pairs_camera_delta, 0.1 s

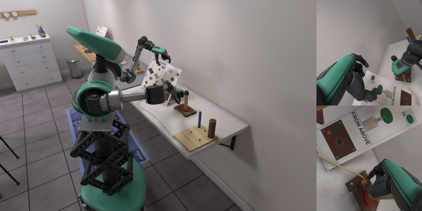R 153 -29 1531, 33 83 46, 50 -56 66, 3, tips 15 35 124, 16 61 125, 7 45 63, -10 43 56, -22 42 51. L 45 -305 1482, 35 83 44, -88 13 46, 43, tips 15 -7 120, 15 -87 121, 6 -43 75, -10 -40 66, -21 -39 60. Base. Camera 840, -4 -85 -52

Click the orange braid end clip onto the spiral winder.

R: position x=+0 y=+0 z=+0 rotation rx=+0.2 ry=+0.1 rz=-0.1 grip=-3 thumb thumb_x=+4 thumb_y=+34 thumb_z=-17 index index_x=+6 index_y=-32 index_z=-17 middle middle_x=+0 middle_y=+0 middle_z=+0 ring ring_x=+0 ring_y=+0 ring_z=+0 little little_x=+1 little_y=+0 little_z=+0 | L: position x=+0 y=+0 z=+0 grip=+1 thumb thumb_x=+0 thumb_y=+0 thumb_z=+0 index index_x=+0 index_y=-1 index_z=+0 middle middle_x=+0 middle_y=+0 middle_z=+0 ring ring_x=+0 ring_y=+1 ring_z=+0 little little_x=+0 little_y=+0 little_z=+0 | base forward=+0 left=+0 turn_left=+0.0
